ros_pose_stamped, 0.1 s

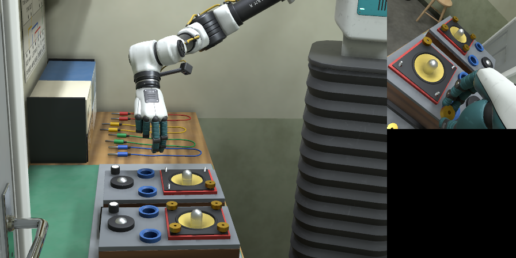R 442 -488 168, 0 0 -100, 90 44 0, 15, tips 15 32 125, 24 61 125, 6 62 126, -10 43 56, -22 42 51. Base. Camera 1743 -95 697, -92 -21 -34, -24 97 4
pose: {position: {x: 0.4415, y: -0.4884, z: 0.1678}, orientation: {x: 0.528, y: 0.849, z: 0.001, w: 0.001}}
gripper: {position: 0.0148}
thumb: {thumb_x: 0.0154, thumb_y: 0.0319, thumb_z: 0.1245}
index: {index_x: 0.0236, index_y: 0.0613, index_z: 0.1251}
middle: {middle_x: 0.0064, middle_y: 0.0620, middle_z: 0.1258}
ring: {ring_x: -0.0099, ring_y: 0.0427, ring_z: 0.0558}
little: {little_x: -0.0221, little_y: 0.0420, little_z: 0.0507}
base: {forward: 0.0000, left: 0.0000, turn_left: 0.000}

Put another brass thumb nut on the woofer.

pose: {position: {x: 0.4599, y: -0.4668, z: 0.1667}, orientation: {x: 0.455, y: 0.891, z: 0.001, w: 0.000}}
gripper: {position: 0.0003}
thumb: {thumb_x: 0.0163, thumb_y: 0.0451, thumb_z: 0.1207}
index: {index_x: 0.0228, index_y: 0.0564, index_z: 0.1242}
middle: {middle_x: 0.0060, middle_y: 0.0544, middle_z: 0.1226}
ring: {ring_x: -0.0100, ring_y: 0.0421, ring_z: 0.0560}
little: {little_x: -0.0216, little_y: 0.0416, little_z: 0.0508}
